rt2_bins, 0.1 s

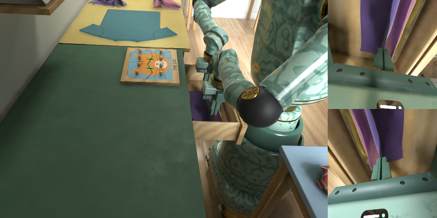R 302 -95 711, 1 0 -100, 100 -5 1, 2. L 310 80 712, 0 1 -100, -100 4 0, 2. Base. Camera 577 760 1307, -9 -76 -65, -100 7 5

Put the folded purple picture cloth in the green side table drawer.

0 127 128 126 128 128 128 245 127 128 127 128 128 128 245 128 128 128
